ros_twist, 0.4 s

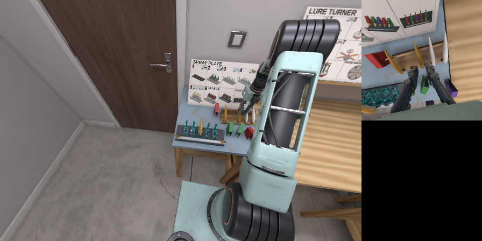R 580 -122 101, 0 0 -100, 12 -99 0, 24. Base. Camera -9 149 741, 58 11 -81, 19 -98 0

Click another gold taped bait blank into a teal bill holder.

twist: {linear: {x: -0.001, y: 0.002, z: -0.097}, angular: {x: 0.00, y: 0.00, z: 0.00}}
gripper: {position: 0.024}
cmd_vel: {linear: {x: 0.000, y: 0.000}, angular: {z: 0.000}}
